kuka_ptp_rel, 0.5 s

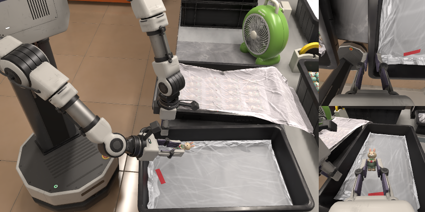R joints 84 -22 38 102 -40 49, 722 170 126, 36 84 -41, 92 -39 0, 24. L joints 107 -2 80 9 -29 -134, 598 221 73, -5 -7 -100, 79 -61 0, 20. Torso joints 720. Camera 1131 -234 890, -55 45 -71, 63 77 0

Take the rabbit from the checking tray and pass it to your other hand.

R: PTP_REL {A1 -2.23, A2 -0.20, A3 -5.22, A4 -0.50, A5 -0.77, A6 1.97}
R: GRIP(14.0)
L: PTP_REL {A1 -4.11, A2 8.25, A3 -12.54, A4 -5.27, A5 -8.68, A6 -6.63}
L: GRIP(8.5)
